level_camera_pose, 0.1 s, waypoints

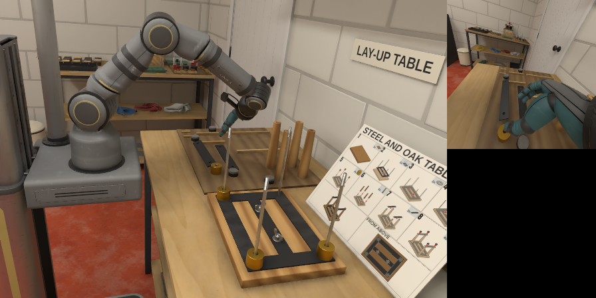R 36 397 1061, -49 87 9, 19 0 98, 51, tips 13 8 105, 20 71 105, 5 72 105. Base. Camera 571, 4 40 92, 100 -9 0
R509599515451587509519500598051t500500500i500500500m500500500 B500500500

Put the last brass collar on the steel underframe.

R507621518450587504509500600050i500499500m500500499
